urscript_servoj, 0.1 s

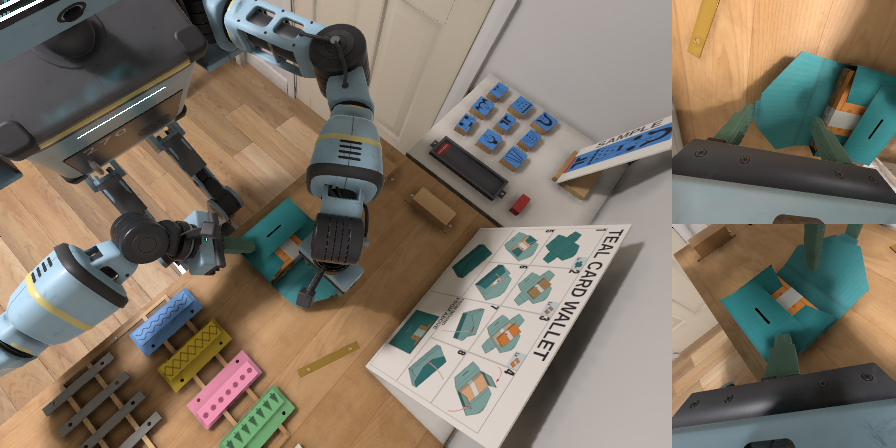R joints 112 37 -91 130 -133 53 44, 449 10 827, 38 62 -69, 86 -51 1, 0. L joints 134 14 -106 69 105 -82 -37, 608 79 836, -3 0 -100, -100 -1 3, 80. Torso joints 299. Base. Camera 716 -83 1510, -23 35 -91, 72 68 8
servoj([1.9618, 0.6422, -1.5855, 2.2712, -2.3188, 0.9304, 0.7687]) # right
rq_move(255) # right
servoj([2.3372, 0.2468, -1.8417, 1.2103, 1.8389, -1.4366, -0.6432]) # left
rq_move(71) # left
set_torso([0.299])
set_base([0.000, 0.000, 0.0000])

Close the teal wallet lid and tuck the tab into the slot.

servoj([1.9572, 0.6356, -1.5993, 2.2601, -2.3087, 0.9351, 0.7604]) # right
rq_move(254) # right
servoj([2.3945, 0.2740, -1.8386, 1.2867, 1.8793, -1.4609, -0.6037]) # left
rq_move(73) # left
set_base([0.000, 0.000, -0.0001])
